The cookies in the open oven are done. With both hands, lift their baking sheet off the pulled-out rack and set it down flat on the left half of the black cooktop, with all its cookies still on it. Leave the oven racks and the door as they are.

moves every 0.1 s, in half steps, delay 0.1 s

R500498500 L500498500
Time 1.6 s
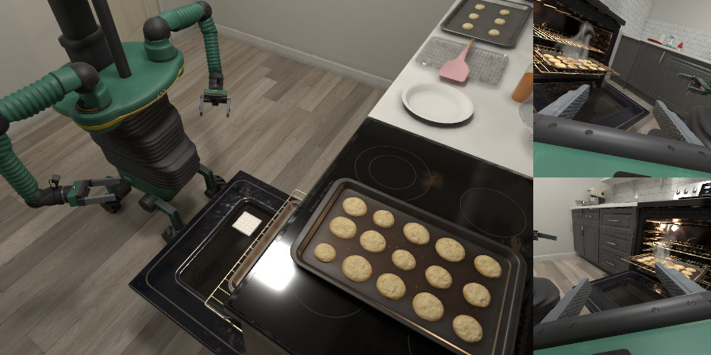C549 R360751456597507522523468408110e292669454 L438756571506507400401487493110e421682673

B503497499
B510489497
B519478493
B528469490
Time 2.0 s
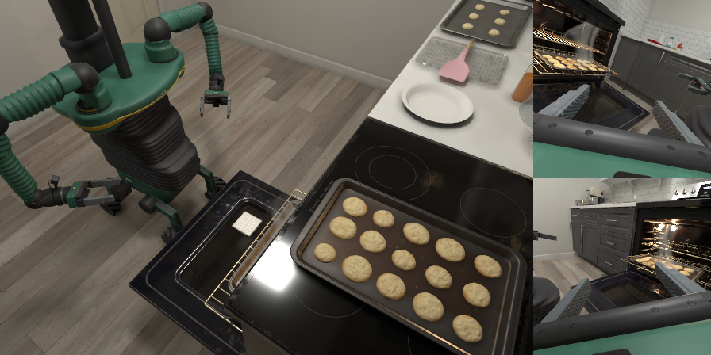C549 R361750453597507521523468408110e293669452 L439756567505506400401487494110e422682670

B535462488
B538458487
B539457487
B538459487
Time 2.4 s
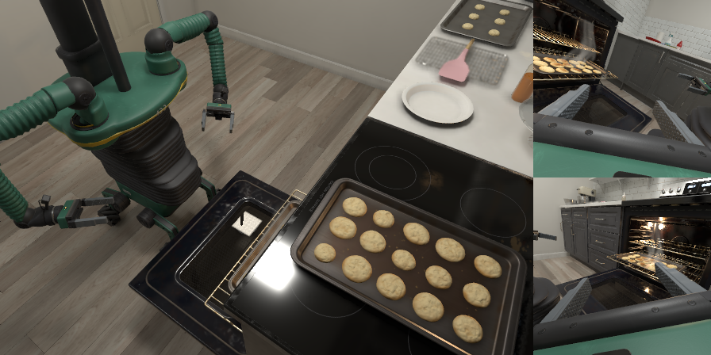C549 R362751429598507518519469407110e294669433 L444756540502507400401487497110e431682646

B534464488
B527471491
B518480494
B508491497
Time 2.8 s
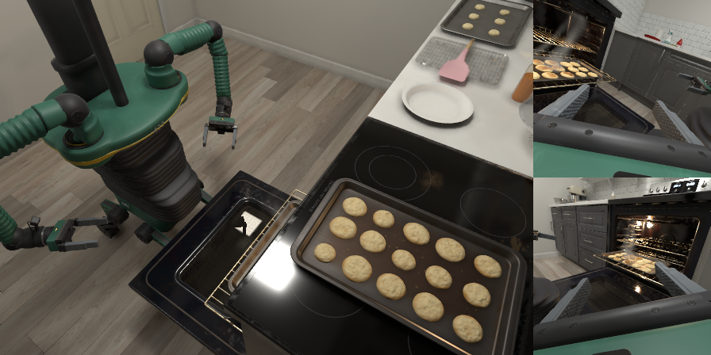C549 R362751408599507515516469406110e294669413 L448756517498508400401487501110e439682622

hold
R501492508
hold
hold
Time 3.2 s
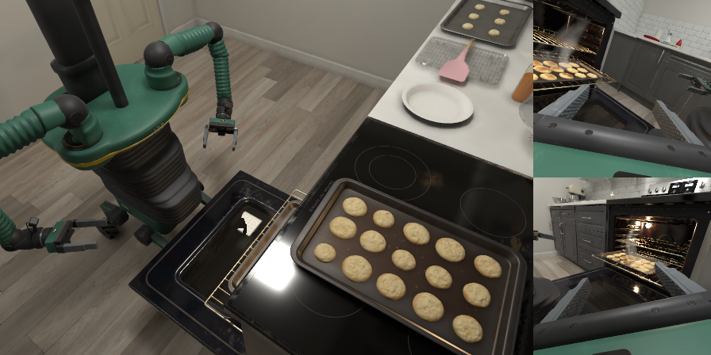C549 R362750408599507514516468407110e294668411 L449756516498507400401487501110e440682618

hold
hold
hold
R529494491506504505493 L525494490503496505493
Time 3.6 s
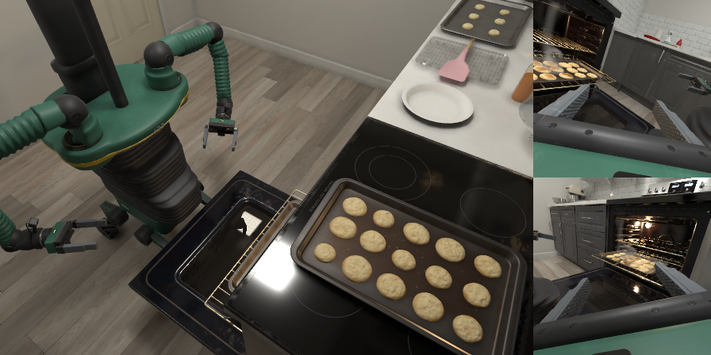C549 R362751407599507514516469406110e294669411 L449756515498507400401487501110e440682618

R559490478513508509486 L551488478508490509486
R586488469518510513500 L570484468509486514500
R598486464519512514493 L581482465511484515493
R602484462522514514500 L588482463512482516500
